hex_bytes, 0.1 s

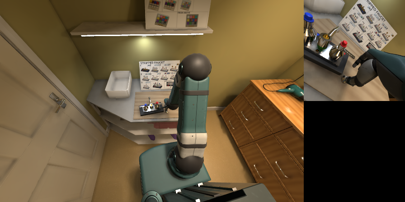R 124 746 517, 0 100 2, -1 -2 100, 24, tips 15 20 125, 15 74 125, 6 43 75. Base. Head -12 52. Camera 821, 0 78 62, 100 0 0

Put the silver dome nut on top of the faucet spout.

7D97E48748007FC81FC05800800800800800800800800800800800800800800
